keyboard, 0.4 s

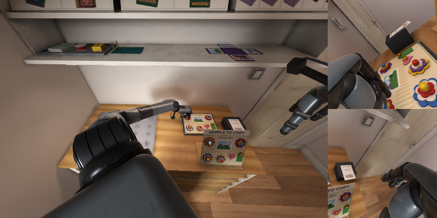R 360 235 197, 0 100 0, 81 0 59, 96, tips 17 -13 122, 29 106 123, 6 107 125, -18 107 121. L 191 648 567, 34 94 7, -92 35 -17, 0, tips 23 -44 81, 23 -46 123, 6 -44 75, -13 -40 67. Base. Head 54 44. Camera 710, 0 70 71, 100 0 0

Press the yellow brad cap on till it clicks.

L> d4 f5 s51 e6 index 0 -2 1
